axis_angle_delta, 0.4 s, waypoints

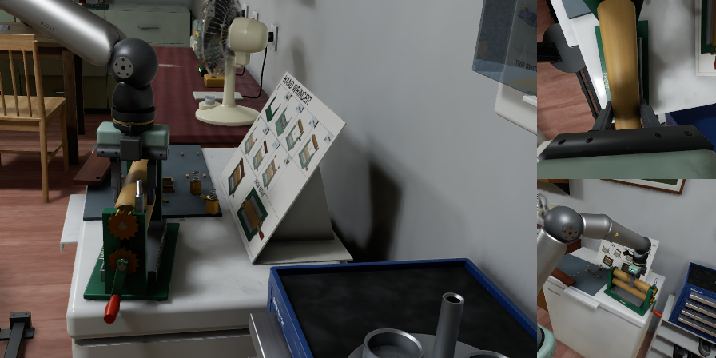R 502 -283 135, -1 1 -100, 99 -15 -1, 43. Base. Camera 489 -1316 563, 21 91 -36, 98 -21 6

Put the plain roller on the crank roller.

position: 0.0 0.0 -1.6; rotation: -0.63 -0.77 -0.09 0.8; gripper: 3.3
base: 0.0 -0.1 0.0
